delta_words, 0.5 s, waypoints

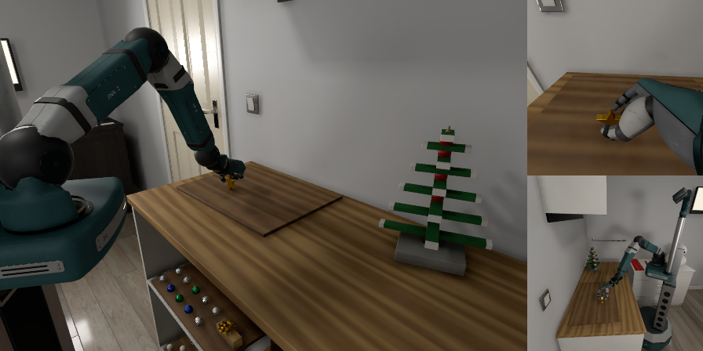R -139 443 1163, -26 77 59, 91 0 41, 21, tips 15 22 124, 16 72 125, 6 44 75. Base. Camera 1322, -1 35 94, 100 4 0

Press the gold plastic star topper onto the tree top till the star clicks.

R down 1 near 1 tipaway 0 close 11t500507500i499492500m500500500 B500500500
